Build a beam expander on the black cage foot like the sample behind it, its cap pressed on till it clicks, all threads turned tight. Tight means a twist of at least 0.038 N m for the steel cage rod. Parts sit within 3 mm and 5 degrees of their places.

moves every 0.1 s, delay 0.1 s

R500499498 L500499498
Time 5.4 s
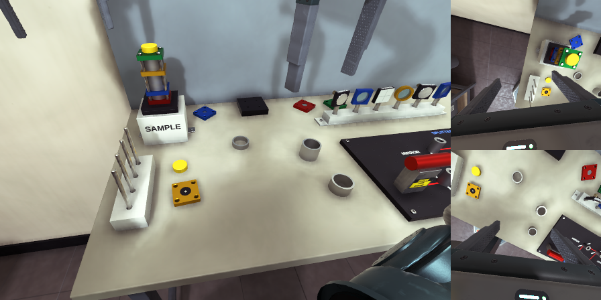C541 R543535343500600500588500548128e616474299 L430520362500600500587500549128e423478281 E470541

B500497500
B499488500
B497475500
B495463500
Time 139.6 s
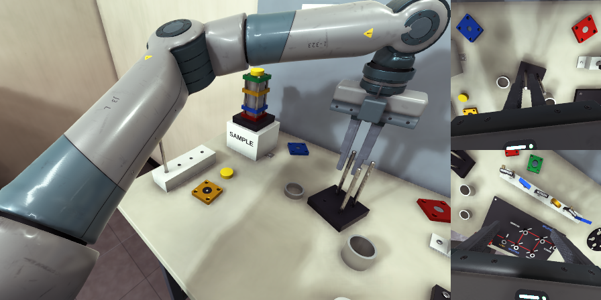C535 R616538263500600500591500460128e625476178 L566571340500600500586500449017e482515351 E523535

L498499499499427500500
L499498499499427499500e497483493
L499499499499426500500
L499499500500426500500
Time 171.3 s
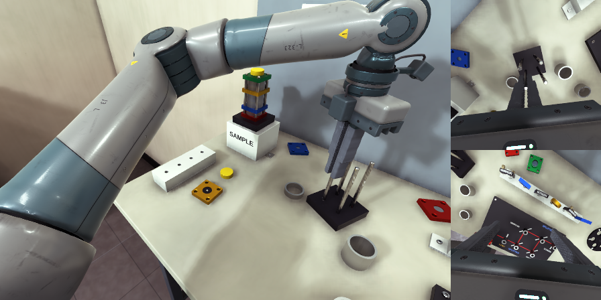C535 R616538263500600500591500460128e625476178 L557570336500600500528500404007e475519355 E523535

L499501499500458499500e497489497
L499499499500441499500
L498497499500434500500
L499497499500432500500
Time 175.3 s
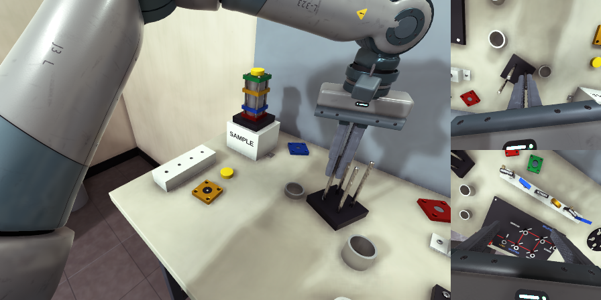C535 R616537263500600500591500460128e625476178 L556570336500600500414500551007e473487338 E523535

L500502499500569499500
L500502499500569500500
L500502499500569500500
L499502499500569500500e501525515
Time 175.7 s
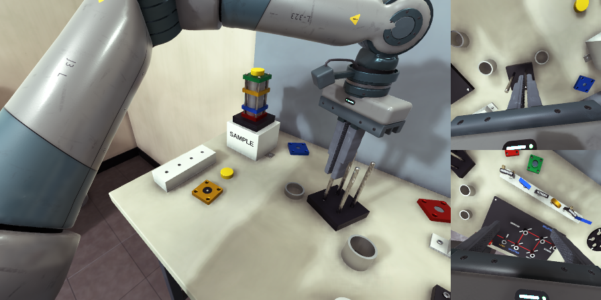C535 R616538263500600500591500460128e625476178 L557570336500600500474500596007e472495344 E523535

L499502499500570500500
L499502498500570500500
L499502498500569500500e502520510
L499502498500568500500e502515507
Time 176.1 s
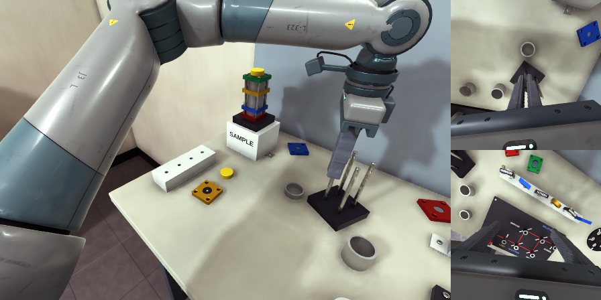C535 R616538263500600500591500460128e625476178 L557571336500600500549500587007e473503348 E523535

L499502498500567500500
L499502498500568500500
L499502498500568500500e503520508
L499502499500569500500
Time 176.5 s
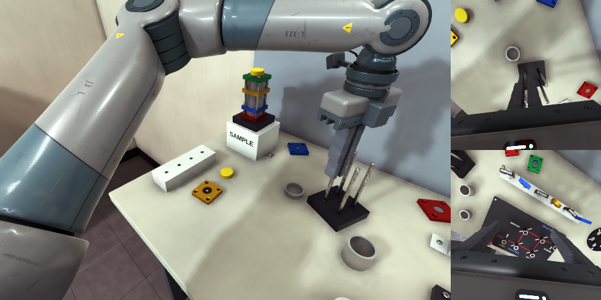C535 R616538263500600500591500460128e625476178 L557571336500600500596500530007e473508351 E523535

L498502499500569500500
L498502499500569500500
L498502499500569500500e504518506
L498502499500569500500
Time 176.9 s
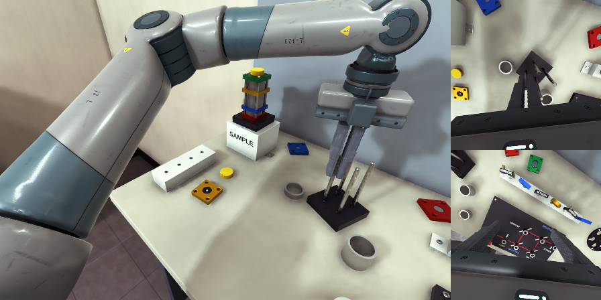C535 R616538263500600500591500460128e625476178 L557570336500600500593500463007e474514353 E523535

L498502499500567500500
L498502499500550500500
L498502499500529500500
hold
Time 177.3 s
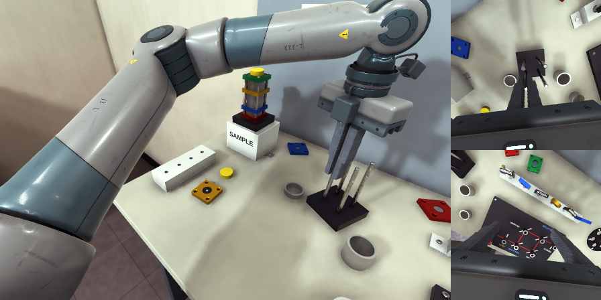C535 R616538263500600500591500460128e625476178 L557570336500600500537500407007e475519355 E523535

hold
hold
hold
L498501500500479500510
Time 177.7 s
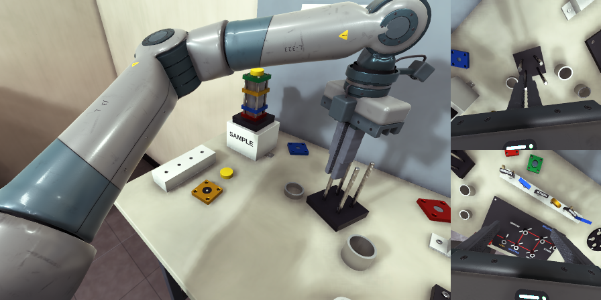C535 R616538263500600500591500460128e625476178 L557570336500600500527500404007e476520355 E523535

L498501500500458500500
L498499500500441499500e496485496
L499497499500435499500
L499497499500432499500
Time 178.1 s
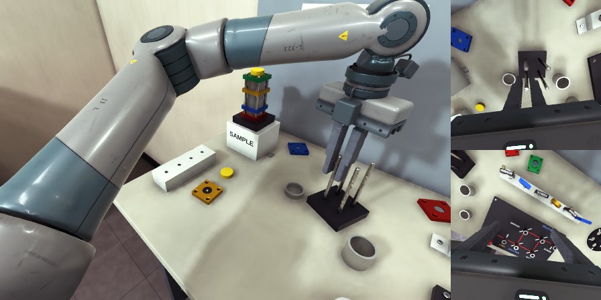C535 R616538263500600500591500460128e625476178 L557571336500600500559500419017e475518354 E523535

L499498499500432500500
L499498499499432500500e497481493
L498499500499432500500
L498499499500432499500
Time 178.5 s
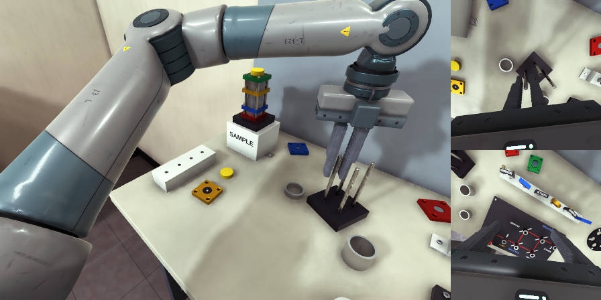C535 R616538263500600500591500460128e625476178 L557571336500600500599500483017e474512352 E523535

L498499500500432499500
L499499499500432500500e498480490
L499499500500431500500
L499499499500431500500
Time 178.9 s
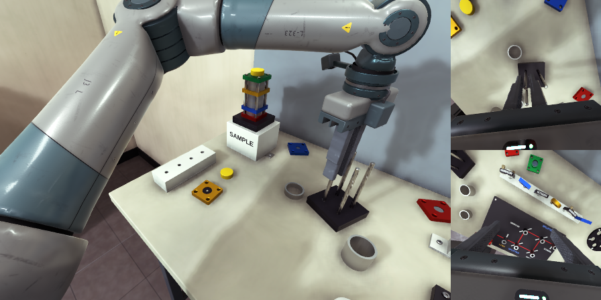C535 R616538263500600500591500460128e625476178 L557571336500600500582500557017e472505350 E523535

L499499499500432499500
L499499499500432499500e500478487
L499499499500432499500
L499499500500432500500
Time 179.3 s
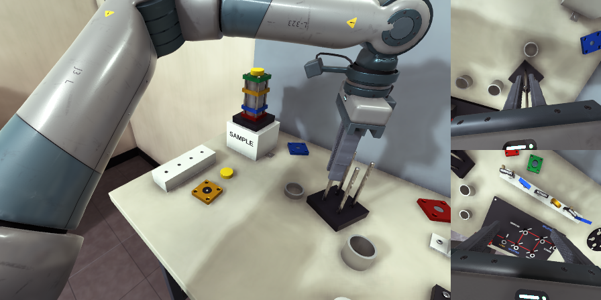C535 R616538263500600500591500460128e625476178 L557571335500600500518500598017e472498346 E523535

L499498500500432500500e502477483
L498498500500432499500
L498499500500432499500
L498499499500432499500e505476479
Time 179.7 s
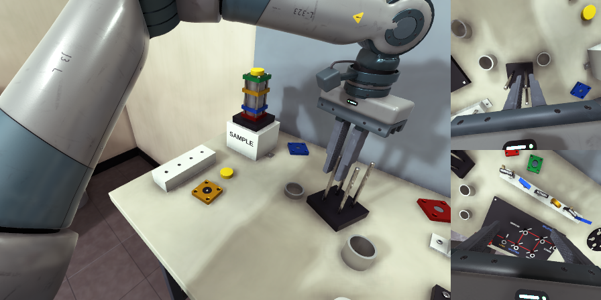C535 R616538263500600500591500460128e625476178 L557570336500600500444500583017e472490340 E523535

L499499499499432500500
L499499500500432500500
L499499500500432500500
L499499500500432500500e511476472
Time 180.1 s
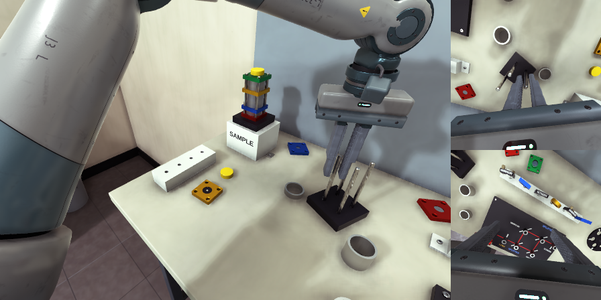C535 R616537263500600500591500460128e625476178 L557570336500600500402500521017e474482333 E523535

L499499499500432499500
L499499499500432500500
L499499499500435500500
L498499500500453500500
